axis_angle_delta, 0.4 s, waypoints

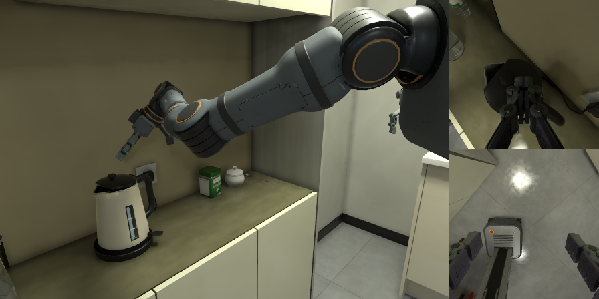R 642 -215 291, 0 0 -100, 0 -100 0, 106. L 443 750 296, -6 67 -74, 100 8 -1, 0. Camera -388 413 562, 95 3 -30, 2 -100 -3

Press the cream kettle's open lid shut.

right position: 0.0 0.1 0.0; rotation: -0.06 -0.98 -0.21 0.1
left position: -3.5 2.3 -2.2; rotation: -0.02 0.05 -1.00 1.3; gripper: 0.0
